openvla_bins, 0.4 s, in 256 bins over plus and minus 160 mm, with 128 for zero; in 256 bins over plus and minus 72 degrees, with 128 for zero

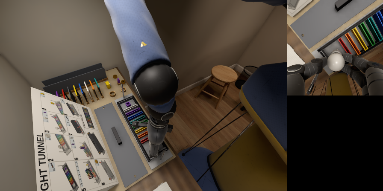R 45 193 562, -1 63 78, 15 -77 62, 34, tips 0 -29 176, 15 28 178, -15 27 177. Base. Camera 663, 1 -62 -78

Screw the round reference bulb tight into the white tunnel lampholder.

127 127 129 128 173 184 32 128 131 127 128 126 127 128 126 127 128 128 128
